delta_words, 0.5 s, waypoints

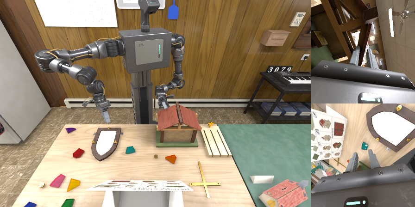R -288 629 632, 23 91 -34, -59 41 69, 31. L 87 675 794, 17 -9 -98, -50 -87 0, 21. Base. Camera 882, 1 62 79, 100 -1 0

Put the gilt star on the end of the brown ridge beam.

R right 0 L left 19 up 8 away 51 tipnear 1 cw 4 tipleft 1 open 11 B500500500
